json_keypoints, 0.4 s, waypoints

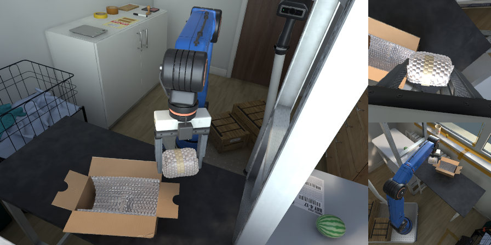R 635 530 167, 1 8 -100, -98 18 1, 97. Camera 827 918 659, -35 -70 -62, -92 38 8
{"arm": {"points": [634.6, 519.8, 286.3, 693.2, 519.2, 166.2, 577.8, 540.9, 167.2]}}

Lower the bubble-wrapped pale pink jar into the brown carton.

{"arm": {"points": [802.4, 517.0, 274.6, 851.6, 494.8, 154.7, 753.5, 538.9, 154.5]}}
